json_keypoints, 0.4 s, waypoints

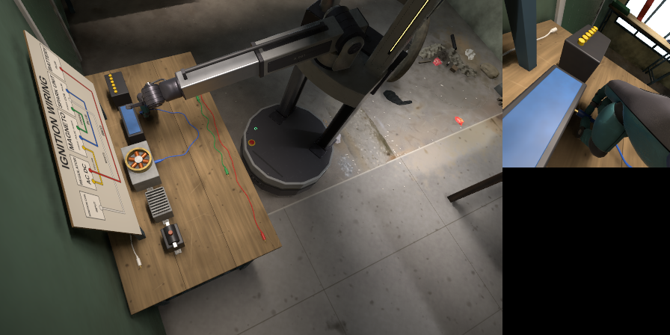R 715 -426 852, 19 7 -98, -42 -89 -14, 0, tips 18 38 104, 19 57 104, 7 33 70, -8 29 64, -17 30 56. Base. Camera 1075 289 2019, -39 -18 -91, -66 74 14
{"arm": {"points": [691.8, -434.0, 969.0, 719.0, -417.0, 853.0, 710.6, -434.9, 850.1], "thumb": [17.9, 37.8, 104.2], "index": [19.1, 56.7, 103.6], "middle": [6.9, 32.8, 70.1], "ring": [-8.2, 28.5, 64.1], "little": [-17.3, 30.4, 56.5]}, "base": [0.0, 0.0, 0.000]}

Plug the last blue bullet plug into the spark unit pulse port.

{"arm": {"points": [696.4, -436.5, 969.6, 723.8, -419.6, 853.6, 715.4, -437.5, 850.7], "thumb": [19.9, 55.6, 89.3], "index": [22.4, 42.2, 94.0], "middle": [6.8, 32.5, 70.6], "ring": [-8.7, 28.7, 62.4], "little": [-16.5, 30.4, 57.2]}}
